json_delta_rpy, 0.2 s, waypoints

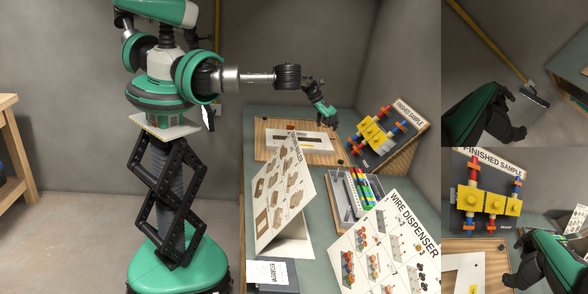R 583 -423 182, 14 2 -99, 14 -99 0, 38, tips 15 11 125, 15 83 126, 6 44 74, -10 40 66, -21 39 59. L 404 290 337, 1 -1 -100, -83 -56 0, 38, tips 15 -10 124, 16 -83 126, 7 -44 74, -10 -41 66, -21 -39 59. Base. Camera -715 -1086 826, 60 63 -49, 74 -67 3

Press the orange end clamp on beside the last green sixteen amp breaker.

{"right": {"position": {"x": -0.2, "y": -0.5, "z": -0.2}, "grip": 0.39, "thumb": {"thumb_x": -0.3, "thumb_y": -0.5, "thumb_z": 0.0}, "index": {"index_x": 0.8, "index_y": 0.6, "index_z": 0.0}, "middle": {"middle_x": 0.0, "middle_y": 0.0, "middle_z": 0.1}, "ring": {"ring_x": -0.1, "ring_y": 0.1, "ring_z": -0.4}, "little": {"little_x": -0.5, "little_y": -0.1, "little_z": 0.0}}, "left": {"position": {"x": 0.1, "y": -0.7, "z": 0.2}, "thumb": {"thumb_x": -0.7, "thumb_y": 0.4, "thumb_z": 0.0}, "index": {"index_x": 0.0, "index_y": -0.7, "index_z": 0.0}, "middle": {"middle_x": 0.0, "middle_y": 0.0, "middle_z": 0.1}, "ring": {"ring_x": 0.0, "ring_y": 0.0, "ring_z": -0.5}, "little": {"little_x": 0.5, "little_y": 0.0, "little_z": -0.3}}, "base": {"forward": 0.5, "left": 0.4, "turn_left": 6.7}}
